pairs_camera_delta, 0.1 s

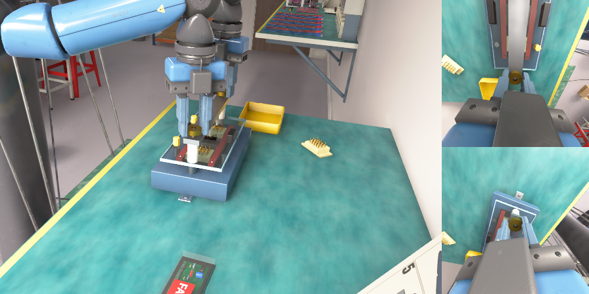R -49 -36 706, -6 89 45, -95 9 -31, 28. L 3 -132 900, -6 89 45, -93 -22 30, 28. Base. Camera 425, 6 -89 -45

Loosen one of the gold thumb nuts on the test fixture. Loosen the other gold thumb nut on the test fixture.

R: position x=+1 y=+0 z=+1 rotation rx=+1.8 ry=-24.2 rz=-12.3 grip=-28 | L: position x=+1 y=-1 z=+0 rotation rx=+2.0 ry=-24.8 rz=-12.2 grip=-28 | base forward=+0 left=+0 turn_left=+0.0
